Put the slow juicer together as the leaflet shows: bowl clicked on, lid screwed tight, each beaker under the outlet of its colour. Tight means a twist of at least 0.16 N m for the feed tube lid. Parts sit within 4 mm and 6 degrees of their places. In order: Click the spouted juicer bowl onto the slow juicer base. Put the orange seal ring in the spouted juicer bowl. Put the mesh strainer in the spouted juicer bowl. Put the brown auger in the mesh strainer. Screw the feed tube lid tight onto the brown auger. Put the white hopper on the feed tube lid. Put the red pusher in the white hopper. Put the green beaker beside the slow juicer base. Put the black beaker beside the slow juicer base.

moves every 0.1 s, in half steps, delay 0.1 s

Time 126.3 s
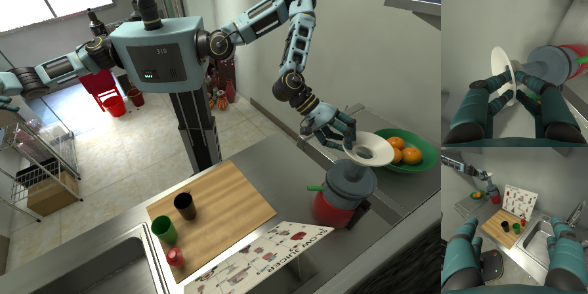C548 R351568346585545472464510407112t519434631i519566631m481566631r481434631e315584425 L575615350567555451455584532000t519507630i519492631m481492630r481506630e554549444

hold
L499500502501498498500
hold
hold
L499498502500500500500
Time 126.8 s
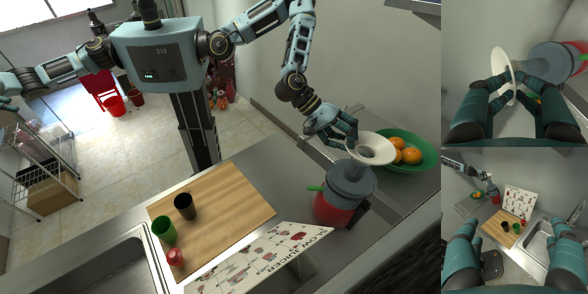C548 R351568345585545472464510407112t519434631i519566631m481566631r481434631e315584425 L576615350568555452455584532000t519507630i519492631m481492630r481506630e554550443

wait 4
L498498504
L498498505
hold
hold
hold
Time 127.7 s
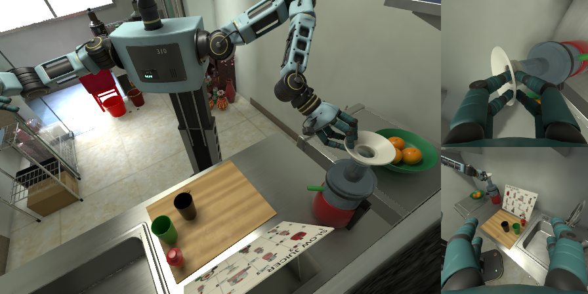C548 R351568345585545472464510407112t519434631i519566631m481566631r481434631e315584425 L575615350568555452455584532000t519507630i519492631m481492630r481506630e554549443

L499512502501500498500
L500526500502500496500
L500530500
L500526500502500496500
L499520502
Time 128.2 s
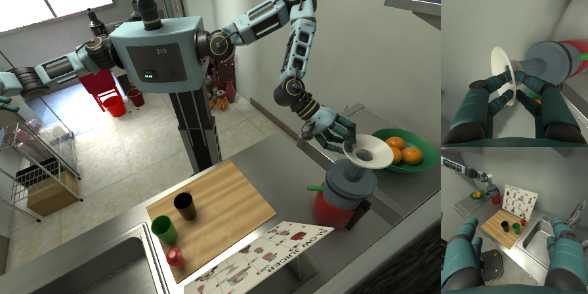C548 R351568345585545472464510407112t519434631i519566631m481566631r481434631e315584425 L575620350569554452457584533000t519507630i519492631m481492630r481506630e555552441

L498518504
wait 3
Lt500490495i500519489m500519489r500484491
Lt500496498i500507497m500507497r500494497
Lt500501500i500499500m500499500r500501500
Lt500503500i500497500m500497500r500503500
